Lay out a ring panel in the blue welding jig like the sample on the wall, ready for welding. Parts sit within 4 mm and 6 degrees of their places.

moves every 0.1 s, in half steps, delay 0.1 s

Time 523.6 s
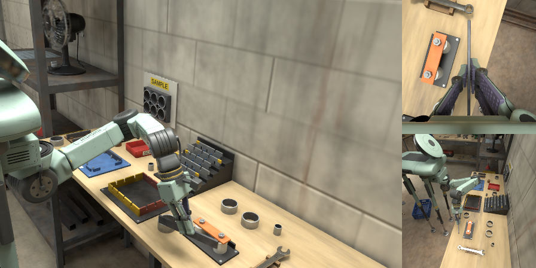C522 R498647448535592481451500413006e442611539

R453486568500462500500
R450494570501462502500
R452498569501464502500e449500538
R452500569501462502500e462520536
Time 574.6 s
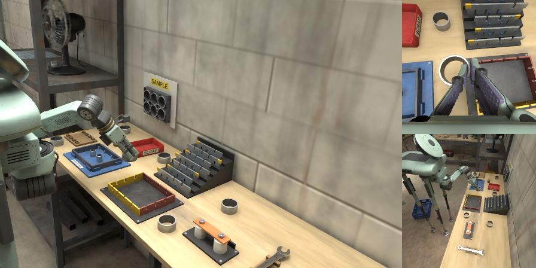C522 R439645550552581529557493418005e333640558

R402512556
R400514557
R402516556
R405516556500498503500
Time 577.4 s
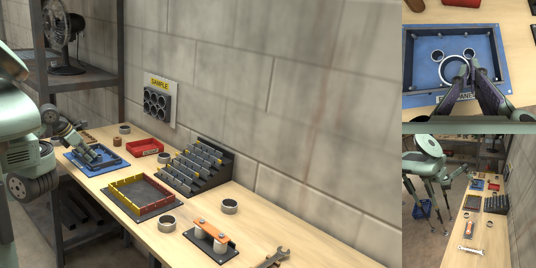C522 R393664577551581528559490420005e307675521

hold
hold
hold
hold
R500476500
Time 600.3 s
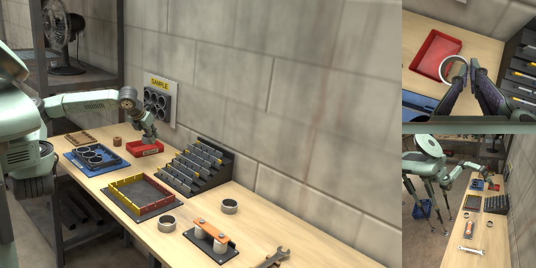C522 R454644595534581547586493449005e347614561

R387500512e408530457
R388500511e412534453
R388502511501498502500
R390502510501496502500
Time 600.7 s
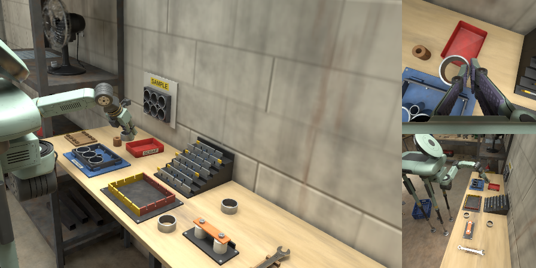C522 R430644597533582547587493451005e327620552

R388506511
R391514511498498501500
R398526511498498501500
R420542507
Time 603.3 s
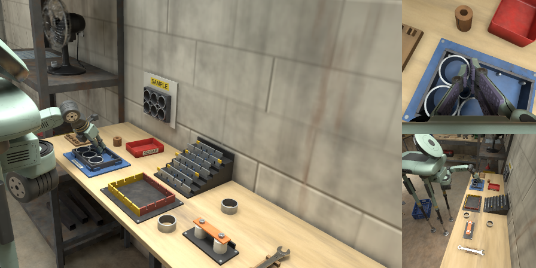C522 R397664601531582548588494453005e303642529

R500502500500500500507
hold
hold
hold
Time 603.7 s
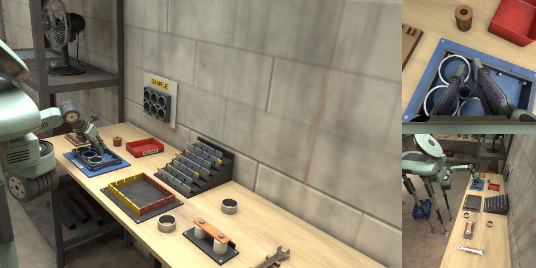C522 R397665601531582548588494453013e303642528

hold
R500478500
R503452498500500500509
R516432491500502500500
R533424478500504500500
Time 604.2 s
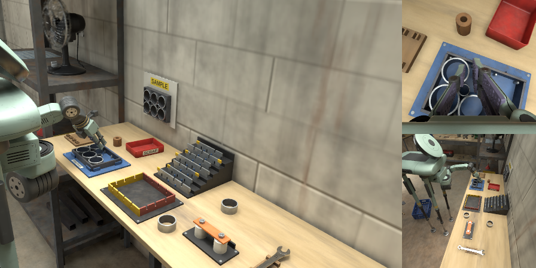C522 R397658600531582548588494453017e303640529

R557434462500506500500
R576454448500506500500
R586476441500506500500
R589492439500506500500
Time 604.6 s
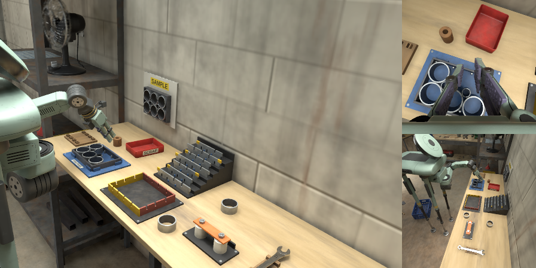C522 R410646591533582547586494450022e308629536

R590498437500508500500
R592500436499508498500
R589500439499506498500
R589500439500506500500
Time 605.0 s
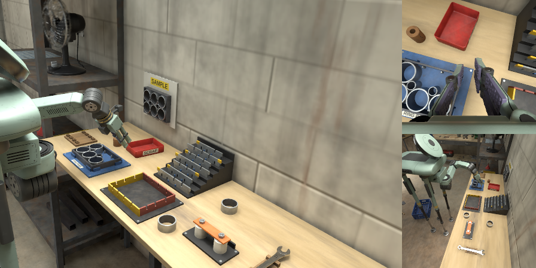C522 R430645577535582545584494445022e319620545

R590500437500508500500
R592500436499508498500
R589500439499508498500
R590500437499508498500e601470535
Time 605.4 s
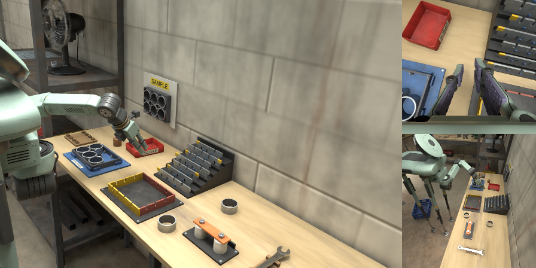C522 R449645564537582543581494441022e336610555

R590500437502506499500e611494542
R590500437502506499500e618500537
R592500439499508498500e619506529
R589500439499508498500e620508520
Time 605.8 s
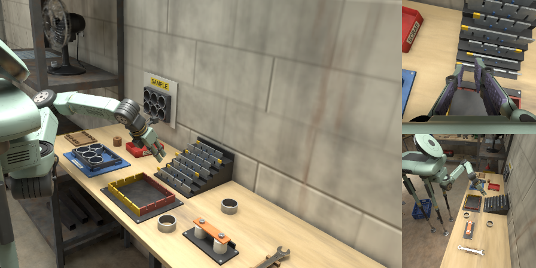C522 R469645550540582542578494438022e360607563

R589500439500506500500e618496507
R589500439502506499500e614490495
R592498436500508497500e620512493
R590500437499508498500e615516487
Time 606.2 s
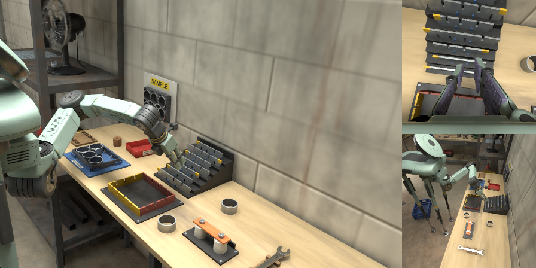C522 R488645537542582540575494434022e386606564

R589502439500508500500e606504475
R590500437502508499500
R591498435500508497500
R589498439499506498500
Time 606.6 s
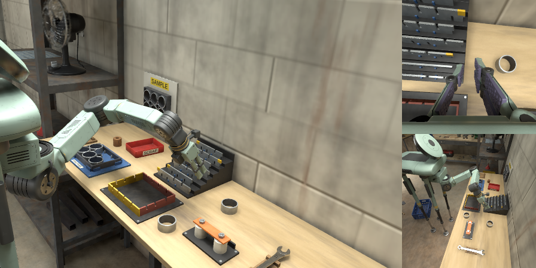C522 R508645523544582538571494430022e410607559

R589502439499506498500
R590506437500508497500
R586520441502508499500
R581534445500508497500
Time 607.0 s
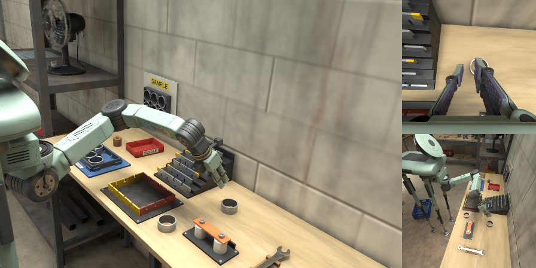C522 R527646510545582535568494427022e429606548

R560554460499506498500
R536564478499506498500
R514542492
hold
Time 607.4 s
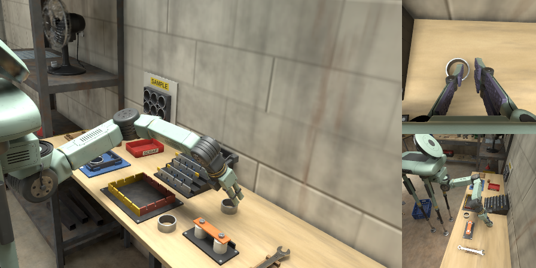C522 R538658502547582533565494424022e441612541

hold
hold
hold
hold
R502514503
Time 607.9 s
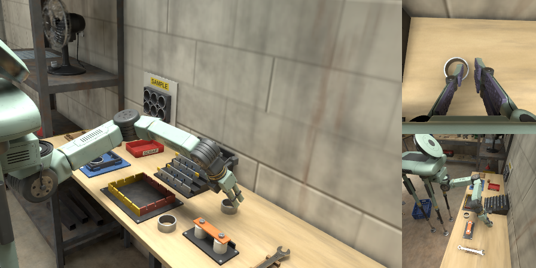C522 R538658502547582533564493424022e441613541

R506528505
R506532505
R505528504
R502522503
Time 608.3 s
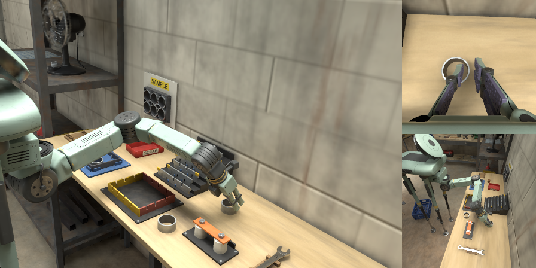C522 R539663503547582533565493424022e441615542

R502518503
R501510502
hold
hold
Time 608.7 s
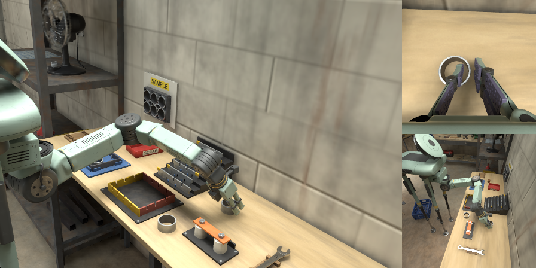C522 R539666503547582533564493424022e442617542

R500500500500500500478
hold
hold
hold
hold
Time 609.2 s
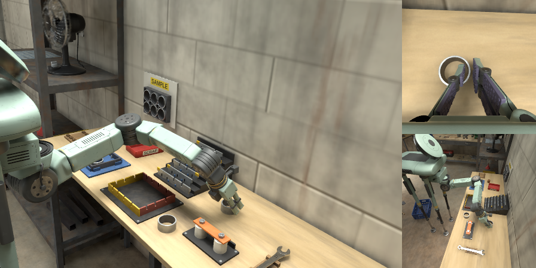C522 R539666503547582533564493424012e442617542

hold
hold
hold
hold
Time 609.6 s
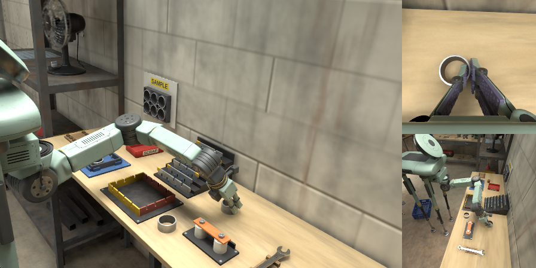C522 R539666503547582533564493424005e442617542

hold
R497476500
R490450503500498500500
R468430511500496500500
R446426518502494499500
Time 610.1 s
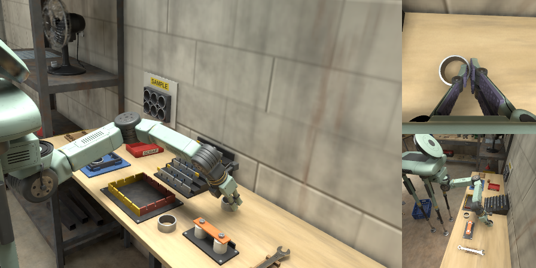C522 R539662504547582533565493424005e441614542

R422438526503494500500
R406452531501492502500
R396462535500492503500
R392470536500492503500
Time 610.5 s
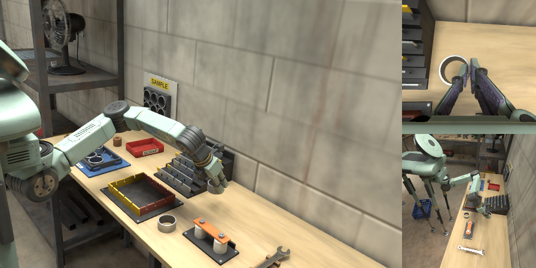C522 R523648509546581536568493427005e429606548

R393476537501492502500e417492542
R390478540501492502500
R392482543500492503500
R395484546500492503500
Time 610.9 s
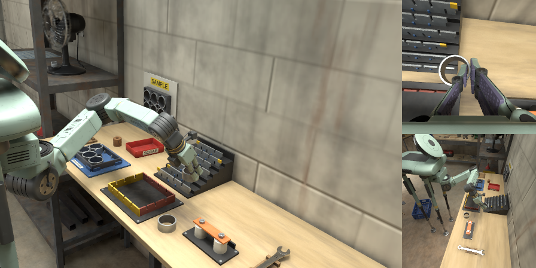C522 R500642517544581538572493431005e411604558

R397488549501490502500
R400490553500490500500
R400494557498492501500
R402498559500492503500e390538517
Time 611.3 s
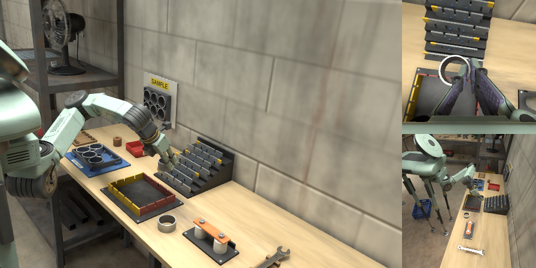C522 R478639527542581541576493435005e388606564

R400500563501492502500e374526502
R402500563501492502500e365514486
R404500565501492502500e368528481
R402504566500492503500e364532469
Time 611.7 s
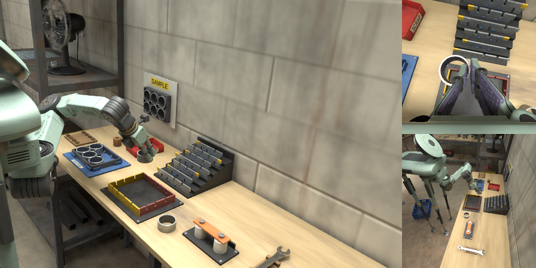C522 R457639540540581543579493439005e362612565

R407508569498492501500e369532455
R410510573500492500500e381544451
R417514572501492502500e407560459
R420520577501492502500e419568458
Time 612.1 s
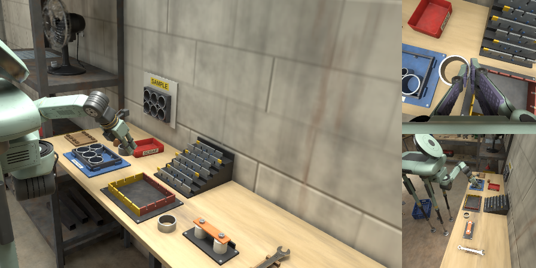C522 R437641555537581544582493444005e334621557

R421524581501492502500
R423528585501492502500
R431530584500492500500
R434534582500492500500
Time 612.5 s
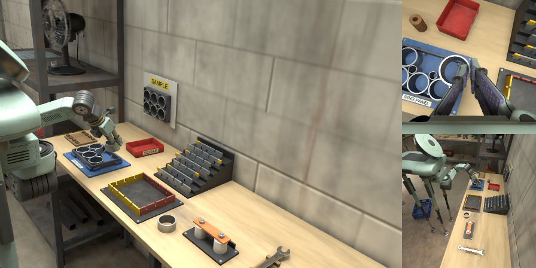C522 R420646572534582547585493448005e318635547

R441538572501492502500
R452538559501492502500
R475524534
R491508512
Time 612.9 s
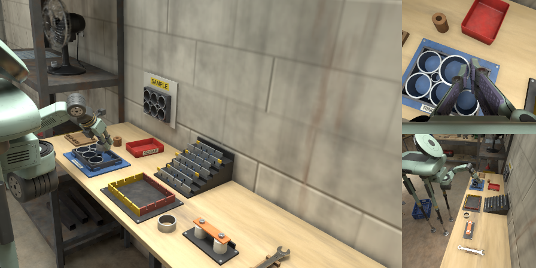C522 R408654588532582548588493453005e311646539

hold
hold
hold
hold
R503506500
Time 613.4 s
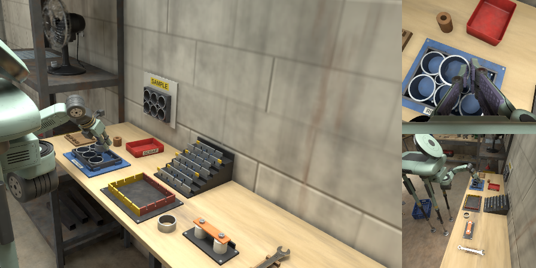C522 R407655589531582549588494454005e310647539

R503514500
R501516502
R500514500
R500512500
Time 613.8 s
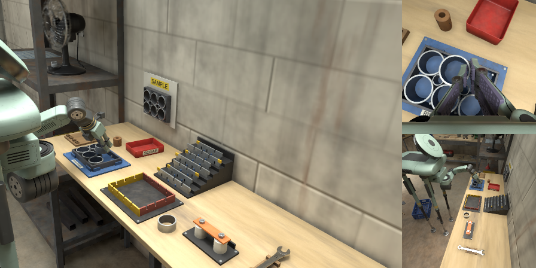C522 R407658589531582549588494454005e310648538

R500514500
R500518500
R500518500
R499518498
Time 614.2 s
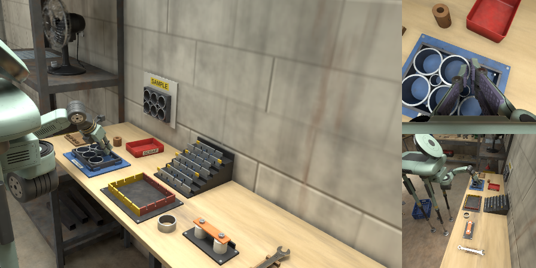C522 R407661589531582549588494454005e310651538

R499516498
R500512500
R500508500
hold
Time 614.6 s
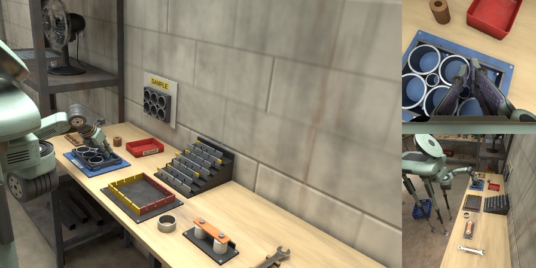C522 R407664589531582549588494454005e310653537

hold
R500502500497500500510
R500502500497500500507
R500500500500500500500
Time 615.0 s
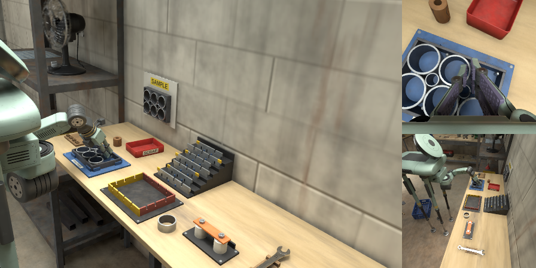C522 R407665589532582548588493454008e310653536

hold
hold
hold
R500476500
R503450498500502500513
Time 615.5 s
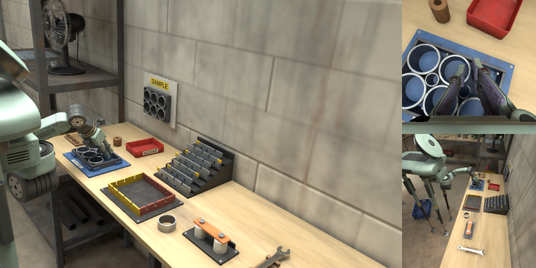C522 R407664589532582548588493454013e310653536

R514430482495510504500
R527424462492518506500
R543436440490522507500
R559458421489524508500
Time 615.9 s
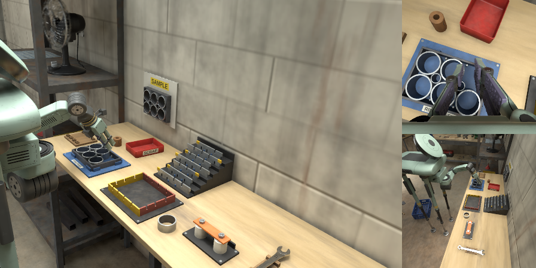C522 R410651585533584543585494448025e312643541

R567480412490526510500
R569494408490526510500
R568500407490526510500
R568502407490526510500
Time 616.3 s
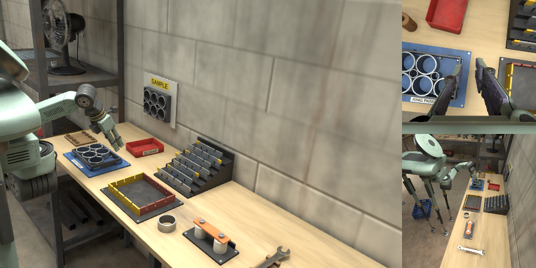C522 R423645567533589531575495434026e322632550

R568502407491526512500
R568502407491526512500e590458543
R566502408491526512500
R568502407491526512500
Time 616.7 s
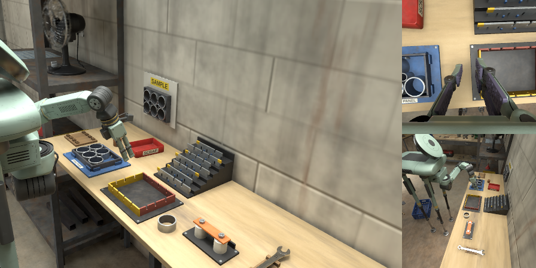C522 R438645547530593520561497421026e339621559

R566502408494526512500
R568500407494528512500
R567500410494526512500
R567500410494526512500e626464501
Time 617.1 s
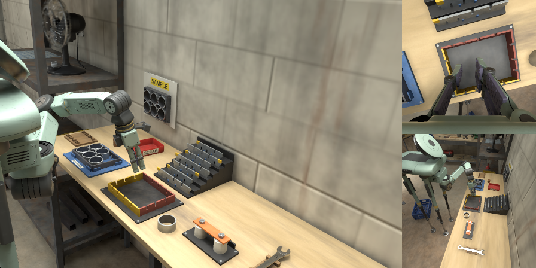C522 R452645527524597510545498410026e362611564

R568500407495526514500e631466492
R568502407495526514500e630470480
R566504408497526512500e630480473
R565508409498526511500e638510471
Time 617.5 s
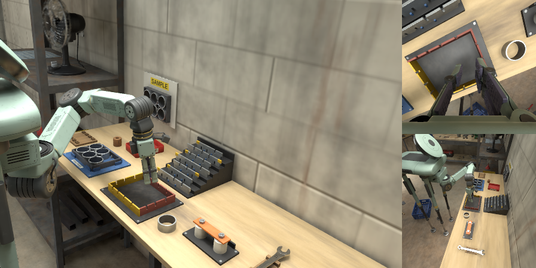C522 R467646507514599503527499404026e390603562

R564522412498526511500e636524465
R559542421500526513500e616524461
R541558444498524511500
R523566468499520508500
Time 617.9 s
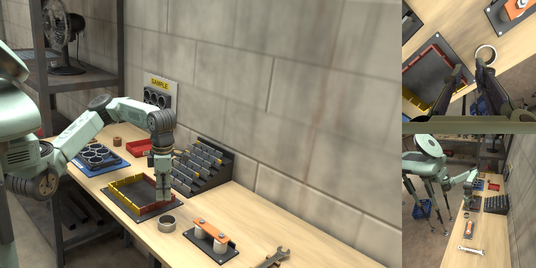C522 R480650488504600500508500400026e418605555

R510546487499512506500
R503516498
R498500501
hold
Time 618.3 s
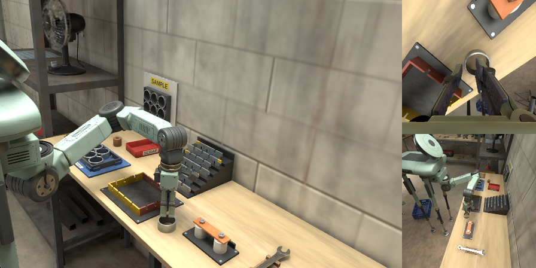C522 R483660484499600500498500400026e426609552

R500502500
R501510502
R500520503
R500520503
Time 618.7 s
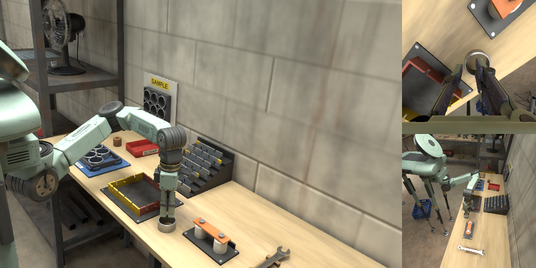C522 R483660484500600500498500400026e425610552

R500516500
R500508500
R500504500
hold
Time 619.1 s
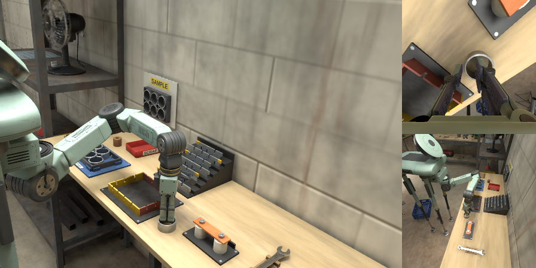C522 R483664484499600500498500400026e425611553

R500500500500500500474
R500500500
hold
hold
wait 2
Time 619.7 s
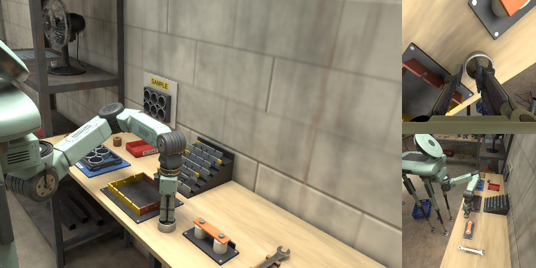C522 R483664484499600500498500400022e425611553

hold
hold
hold
hold
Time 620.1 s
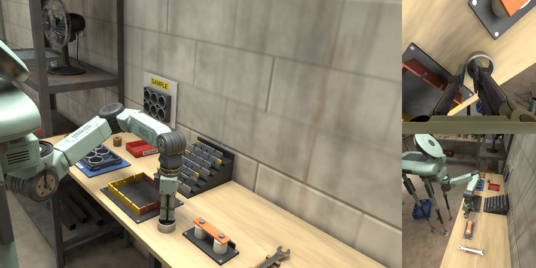C522 R483664484499600500498500400015e425611553

hold
hold
R498478501
R498452504
R492428513
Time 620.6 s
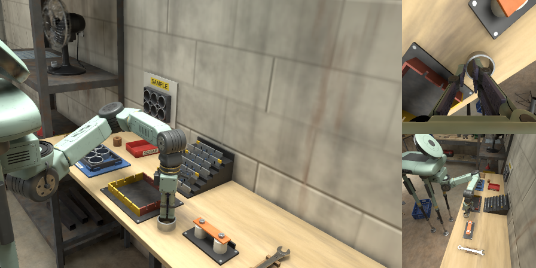C522 R483661484500600500498500400015e425611553

R480416527
R464422549500502500500
R452442569
R444466582e423514540
